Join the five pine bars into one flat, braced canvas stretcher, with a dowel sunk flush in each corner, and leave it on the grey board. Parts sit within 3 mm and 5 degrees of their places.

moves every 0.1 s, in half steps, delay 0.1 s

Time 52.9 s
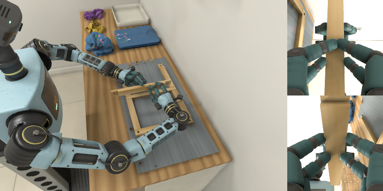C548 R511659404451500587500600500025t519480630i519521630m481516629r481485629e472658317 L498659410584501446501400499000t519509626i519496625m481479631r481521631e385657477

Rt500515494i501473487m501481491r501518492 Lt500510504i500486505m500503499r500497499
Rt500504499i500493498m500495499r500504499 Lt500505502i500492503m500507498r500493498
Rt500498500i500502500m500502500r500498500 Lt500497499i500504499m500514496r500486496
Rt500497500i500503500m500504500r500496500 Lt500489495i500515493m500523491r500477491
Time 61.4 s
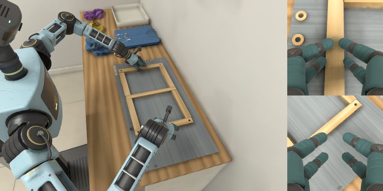C548 R522661350528578556589500455023t519481631i519519631m481519631r481480631e460641262 L498691487565574517525500403000t519510627i519494625m481479631r481521630e393617488

L500502500t500511503i500490503m500508497r500493497
Lt500525505i500471507m500490501r500511501
Lt500527505i500467507m500485501r500516501
Lm500484500r500517501
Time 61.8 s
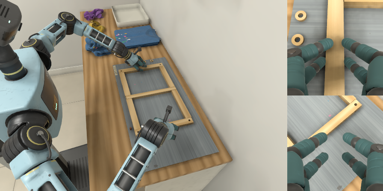C548 R522661350528578556589500455023t519481631i519519631m481519631r481480631e460641262 L498691487565574517525500403024t519523630i519483629m481476631r481524630e393618488

Lt500509500m500490500r500510500
Lt500502500i500495500m500496500r500504500
hold
Lr500499500
Lm500501500
L498496498
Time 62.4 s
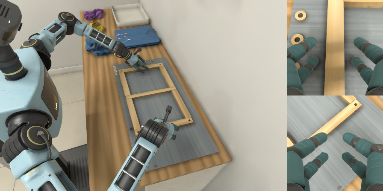C548 R522661350528578556589500455023t519481631i519519631m481519631r481480631e460641262 L498691487565574517525500403056t519536631i519464631m481463631r481537631e394618488

L498486498
L498472498
L497450495
L490436479
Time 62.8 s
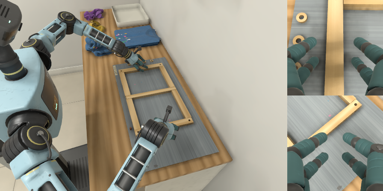C548 R522662350528578556589500455023t519481631i519519631m481519631r481480631e460641262 L498689487566574517525500403056t519536631i519464631m481464631r481536631e393617488

L477442446500500502500
L463456408499500504500e483482502
L455474381499500506500
L450488368498500508500
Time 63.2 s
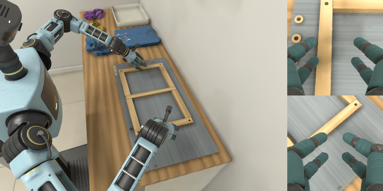C548 R522661350528578556589500455023t519481631i519519631m481519631r481480631e460641262 L495680478565574517525500403056t519536631i519464631m481464631r481536631e390615489

L447496361498500508500
L446500359498500508500
L446500359e545492490
L446502359499502506500e559490484
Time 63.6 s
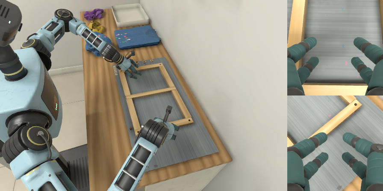C548 R522661350528578556589500455023t519481631i519519631m481519631r481480631e460642262 L486679453561577517526501403056t519536631i519464631m481464631r481536631e393614488

L446500359496502507500e571490477
L445502361496502507500e583494467
L447506363496500507500e593500459
L451516378499500506500e594504454
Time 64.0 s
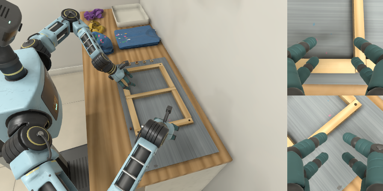C548 R522662349528578556589500455023t519481631i519519631m481519631r481480631e460642262 L477680431559579515525500403056t519536631i519464631m481464631r481536631e405612484

L462532412
L477544448
L489550477
L495546493
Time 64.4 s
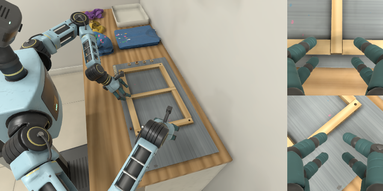C548 R522662349528578556589500455023t519481631i519519631m481519631r481480631e460642262 L473685420557580516525501403056t519536631i519464631m481464631r481536631e415614479

L500540500
L504530501
L508520502
L510510502
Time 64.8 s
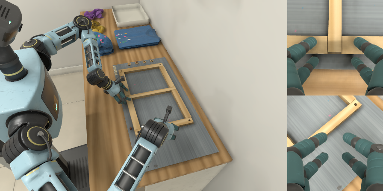C548 R522662349528577556589500455023t519481631i519519631m481519631r481480631e460642262 L474692419557581515525500403056t519536631i519464631m481464631r481536631e417618477

L511504505
L511500505
L509500504
L508500502
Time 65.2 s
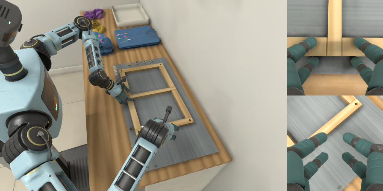C548 R522661349528577556589500455023t519481631i519519631m481519631r481480631e460642262 L475692420557581515525500403056t519536631i519464631m481464631r481536631e417619477

hold
hold
hold
hold
hold
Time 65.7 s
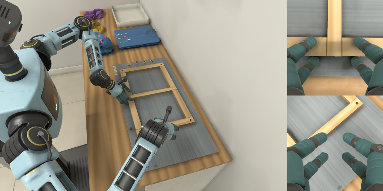C548 R522662349528577556589500455023t519481631i519519631m481519631r481480631e460642262 L476692420557581515525500403056t519536631i519464631m481464631r481536631e418619477

hold
L499500504
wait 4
Re501510506
R498498502e500532518
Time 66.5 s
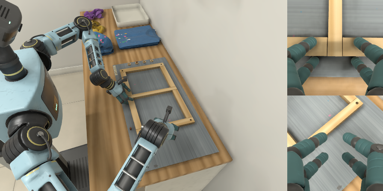C548 R522662349528577556589500455023t519481631i519519631m481519631r481480631e460642262 L476692420557581515525500403056t519536631i519464631m481464631r481536631e417619477

Re499556533 L498498500500500502500
Re496572544
Re496580556
Re494568552
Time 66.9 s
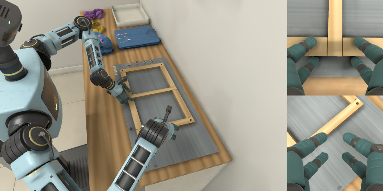C548 R522661350528577557589500455023t519481631i519519631m481519631r481480631e460652268 L476692420557581515525500403056t519536631i519464631m481464631r481536631e417618477

hold
L498500502
hold
hold
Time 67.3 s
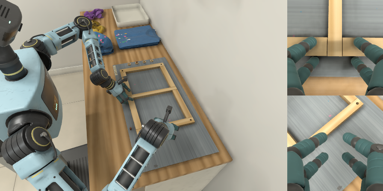C548 R522661350528577557589500455023t519481631i519519631m481519631r481480631e459657272 L476692420557581515525500403056t519536631i519464631m481464631r481536631e417618477

hold
R481512485 L494494499
R463526471 L490488498
R441544452e428512445 L488480497
R425556440e405514438 L492470498t500494500i500506500m500506500r500494500
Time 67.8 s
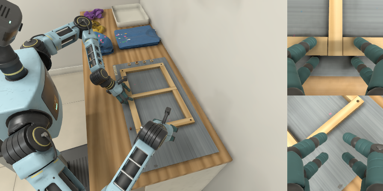C548 R520663348528578556589500455023t519481631i519519631m481519631r481480631e456657269 L476692420556581515525500403056t519536631i519464631m481464631r481536631e417618477

R415566432500502500500e383514437 L498458500500500498500t500488500i500512500m500512500r500488500
R409570428e370516448 L508448508500502498500t500488500i500512500m500512500r500488500
R411572431e363520463 L531448527501506496500t500489500i500512500m500512500r500488500
R418572435e365520480 L553452549501510494500i500506500m500506500r500495500
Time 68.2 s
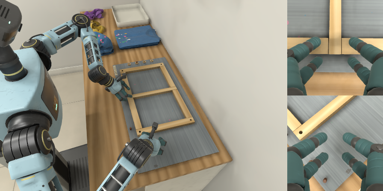C548 R508673338529577557589500454023t519481631i519519631m481519631r481480631e439660259 L476686420557581515525500403038t519526632i519472631m481473631r481528631e416615478

R439568452 L570458563502512492500i500505500m500505500r500495500
R460562468 L575464568502512490500t500495498i500507498m500507498r500494498
R481542485 L566472560502510490500t500499500i500502500m500502500r500497500
L551480546502508492500r500499500
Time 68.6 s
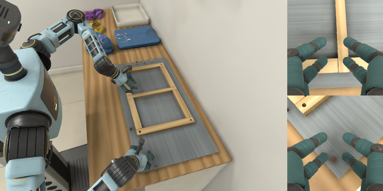C548 R497684329529577557589500454023t519481631i519519631m481519631r481480631e420663257 L485679429560579512519500402024t519520631i519480631m481480631r481521631e410612481

R497508497 L530486529
hold
hold
hold
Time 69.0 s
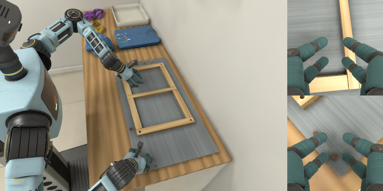C548 R496687328529577556589500454023t519481631i519519631m481519631r481480631e418663257 L492676434563577510516500401023t519519632i519481631m481481631r481519631e408611482

hold
hold
L498500500
hold
hold
R500498502
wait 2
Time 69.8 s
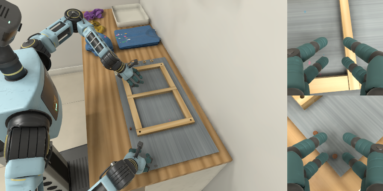C548 R496687328529577556589500454023t519481631i519519631m481519631r481480631e418663257 L492676435563577510516500401023t519519632i519481631m481481631r481519631e408611482

hold
R496506499
R496514499
R496520499
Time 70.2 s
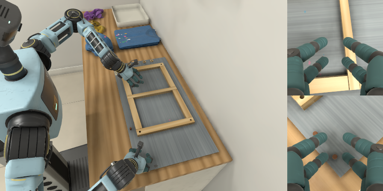C548 R497687328529577556589500454023t519481631i519519631m481519631r481480631e418663257 L492676435563577510516500401023t519519632i519481631m481481631r481519631e408611482

R496520501t500506500i500495500m500495500r500505500
R498518502
R498514500t500506500i500495500
Rt500506500i500495500m500495500r500505500
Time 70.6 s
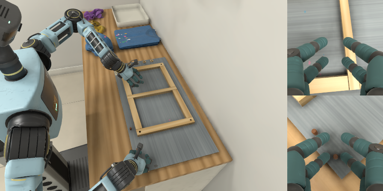C548 R496691328529577556589500454014t519485631i519516631m481516631r481484631e417664258 L492676435563577510516500401023t519519632i519481631m481481631r481519631e408611482

Rt500506500i500495500m500495500r500505500
Rt500506500i500495500
R498498500t500506500i500495500m500495500r500505500
R498488500i500495500m500501500r500499500
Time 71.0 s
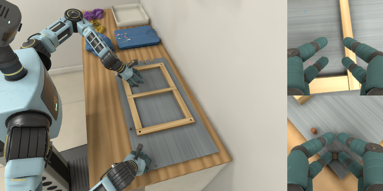C548 R496691328529577556589500454001t519493632i519510631m481512631r481488631e416664258 L492676435563577510516500401023t519519632i519481631m481481631r481519631e408611482

R498476502i500495500m500501500r500499500
R502456502t499502499i500498499m500497499r500503499
R508440508500502500500t499504498i500495498m500493498r500507498
R534440530500508500500t500505498m500492498r500508498e573492502
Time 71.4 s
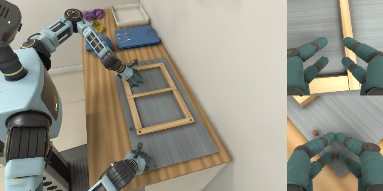C548 R496687328529577556589500454000t519495632i519508632m481512631r481488631e417663257 L492676435563577510516501401023t519519632i519481631m481481631r481519631e408611482

R564452553500512500500t500504498i500495498e608492512
R590470573500518500500r500506498e628498531 Le502494498
R602482584500520500500e629506554
R607490590500522498500e622514577
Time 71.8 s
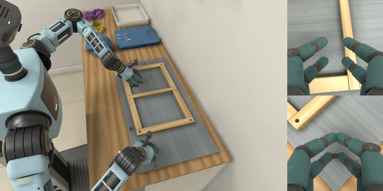C548 R509680339533578553585501447000t519496631i519508631m481511632r481489632e437663261 L493676435563577510516501401023t519519632i519481631m481481631r481519631e408611482

R609494592500522498500e612520595
R609496592500522498500t500503499i500496498e601518607
R608496594500520498500e593512615
R608496594500520498500e586504618
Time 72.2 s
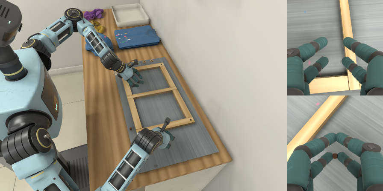C548 R527680353539578549578501437000t519496631i519508631m481511632r481489632e454665277 L492676435563577510516501401023t519519632i519481631m481481631r481519631e408610482

R608496596500522498500i500496498e580494620
R608498594500522498500e573482623
R608498594500522498500e567470624
R607500592499520496500t500502499e559460622
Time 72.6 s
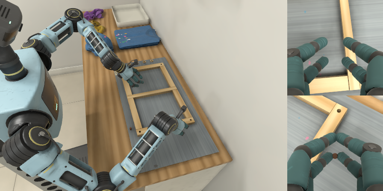C548 R543680366543578545571501429000t519496631i519508631m481511632r481489632e464664291 L492676435563577510516501401023t519519632i519481631m481481631r481519631e408611482

R597506587499520496500
R573522566i500496498
R544534543500510498500
R520532521
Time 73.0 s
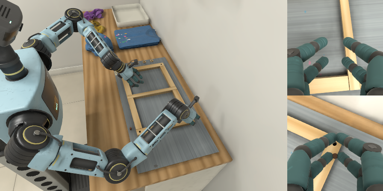C548 R558682378548578540563501423000t519495631i519508631m481511632r481489632e473658309 L492676435563577510516500401023t519519632i519481631m481481631r481519631e408610482

hold
hold
hold
hold
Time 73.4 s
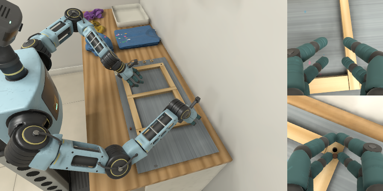C548 R560685380549578539562501422000t519495631i519508631m481511632r481489632e473657313 L492676435563577510516500401023t519519632i519481631m481481631r481519631e408610482

hold
hold
R506498508
R515500514i500497498
R515502514
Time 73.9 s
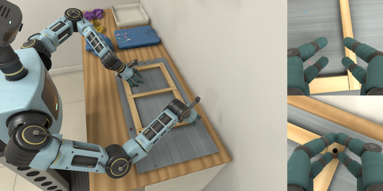C548 R561685381549578540562501422000t519496631i519508631m481511632r481489632e474656314 L492676435563577510516500401023t519519632i519481631m481481631r481519631e408611482

R508506508
R502506502
R498508500
R497510497
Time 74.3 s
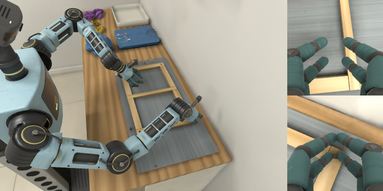C548 R562686382549578540562501422000t519496631i519509630m481511632r481489632e474655316 L492676435563577510516500401023t519519632i519481631m481481631r481519631e408611482

R498508498t500501499
R498506498t500498499i500500499m500497498r500503498
R498502500t500491500i500506500m500502499r500498499
Rt500487501i500509501m500506500r500495500
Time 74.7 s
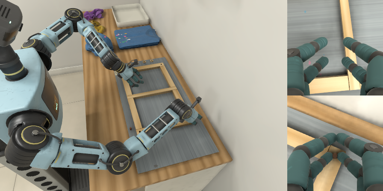C548 R562688382549578539562501422000t519494630i519509630m481511631r481488631e474655316 L492676435563577510516500401023t519519632i519481631m481481631r481519631e408611482

Ri500509501m500506500r500494500
hold
Rt500498500i500502501r500498500
Rm500501500
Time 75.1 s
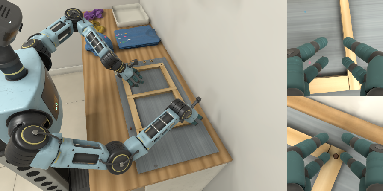C548 R562688382549578540562501422020t519482632i519518631m481517631r481483631e474655316 L492676435563577510516500401023t519519632i519481631m481481631r481519631e408611482

hold
Rt500501500i500499500
R498496498
R498484498
R499472496
R509472488
R517482479
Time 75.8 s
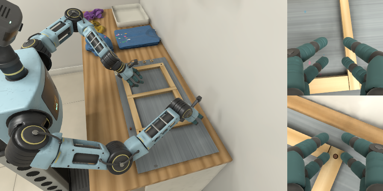C548 R563685382549578540562500422018t519483631i519517631m481517631r481483631e474655315 L492676435563577510516500401023t519519632i519481631m481481631r481519631e408611482

R517500479
R512510484
R504518491
R501518496
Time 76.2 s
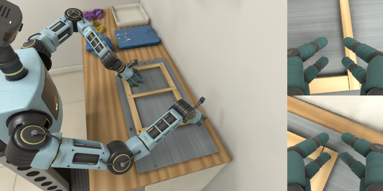C548 R565685379549578540562501422018t519483631i519517631m481517631r481483631e475653315 L492676435563577510516500401023t519519632i519481631m481481631r481519631e408611482

R498518498
R498516500
hold
R498506500
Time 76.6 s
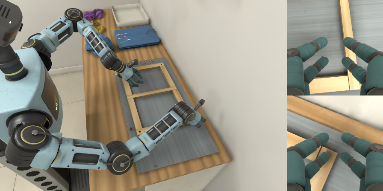C548 R565688379549578540562501422018t519483631i519517631m481517631r481483631e475654315 L492676435563577510516500401023t519519632i519481631m481481631r481519631e408610482

hold
hold
hold
R498494498r500499501 L500500473498508500500
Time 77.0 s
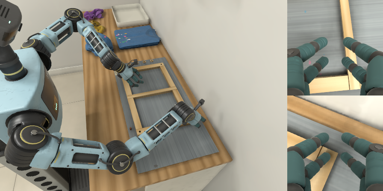C548 R565688379549578540562501422018t519483631i519517631m481517631r481484631e475654315 L492676435563577510516500401023t519519632i519481631m481481631r481519631e408611482

R497482497r500498501 L500500445498518498500
R494462490e501498496 L499502412498532498500
R486442480r500499500 L499500387499540496500
R463438453 L498500372499546496500
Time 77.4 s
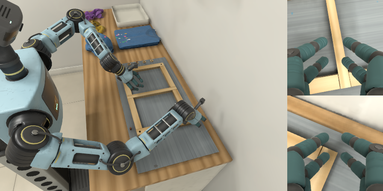C548 R565685379549578540562501422018t519483631i519517631m481517631r481482631e475654315 L493677426565576503505500400023t519519632i519481631m481481631r481519631e410611481

R442444428r500501500 L498500364499548496500e561498458
R427452406 L498502362498550498500e561496454
R419456396 L499502360497550497500e560498452
R416456391 L499502360497550497500e562502444
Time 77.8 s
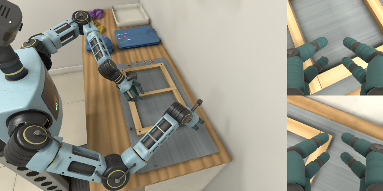C548 R557676367550577540562500421018t519483631i519517631m481517631r481483631e472658304 L493677404565575486479500402023t519519632i519481631m481481631r481519631e419611475

R413458392 L498502362497550495500e561502440
R411458392e449510400 L498502362497550495500
R413458392e444504401 L498502362497550495500
R415458395e443498405 L498502362497550495500
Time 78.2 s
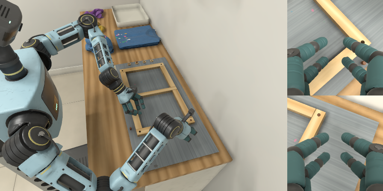C548 R543669350550577540562501421018t519483631i519517631m481517631r481483631e465661286 L493678381559574468453499412023t519519632i519481631m481481631r481519631e429610466

R418460400e442490411 L498502362497550495500
R431466417e449488427 L500502363497550495500
R445474434e459488446 L500502363497548497500
R466484462 L500512371497546497500
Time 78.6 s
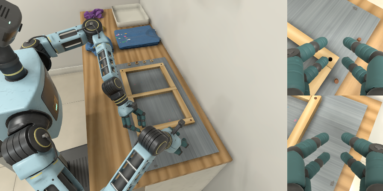C548 R530663333550577540562500422018t519483631i519517631m481517631r481483631e453660269 L493678356548572450428500430023t519519632i519481631m481481631r481519631e440610449

R482490482 L502524384497542497500
R491496494 L500538416497530497500
L501546451498518498500
L499536479498508498500
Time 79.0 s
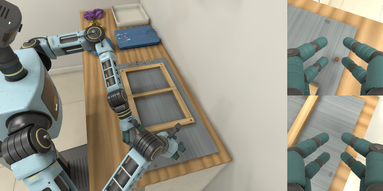C548 R528662331549578540562501422018t519483631i519517631m481517631r481483631e452660267 L493683340539572442417499444023t519519632i519481631m481481631r481519631e444611438

hold
hold
L498502502
hold
